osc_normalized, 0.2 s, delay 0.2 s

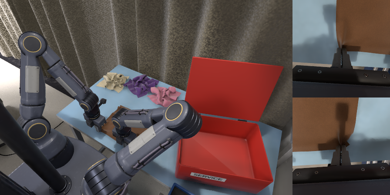R 286 -101 19, 0 1 -100, 1 -100 -1, 2. L 283 85 19, 0 -1 -100, 1 -100 1, 2. Base. Camera -66 -451 868, 59 38 -72, 54 -84 0

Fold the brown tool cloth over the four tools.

[0.070, 0.003, 0.100, -0.006, 0.006, 0.004, 0.99, 0.069, -0.001, 0.103, 0.000, 0.000, 0.000, 0.99, 0.000, 0.000, 0.000]
